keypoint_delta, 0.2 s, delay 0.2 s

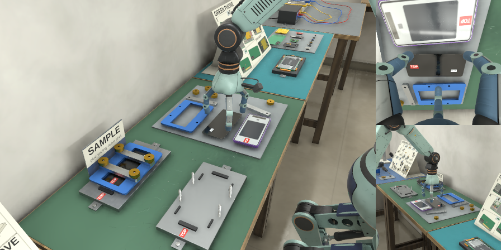R 107 501 797, 0 100 0, -87 0 -50, 110, tips 0 -63 147, 55 31 147, -55 31 147. Base. Camera 554, -1 56 83, 100 2 0

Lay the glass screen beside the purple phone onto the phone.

R500506500504500503497500498t500500500i500500500m500500500 B500500500
